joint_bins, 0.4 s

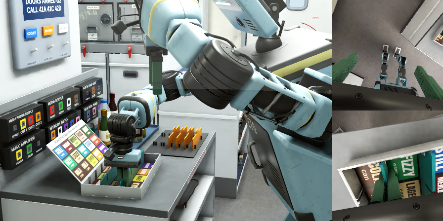R joints 98 40 -96 99 -102 77 -14, 484 -196 28, 0 1 -100, 96 -27 0, 3. L joints 134 35 -72 101 118 -115 76, 401 163 435, 0 0 -100, 0 -100 0, 110. Torso joints 456. Base. Camera 472 1219 639, -9 -97 -25, -100 9 0

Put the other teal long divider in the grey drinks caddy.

128 128 128 128 127 128 128 47 128 128 128 128 128 128 128 255 128 128 128 128
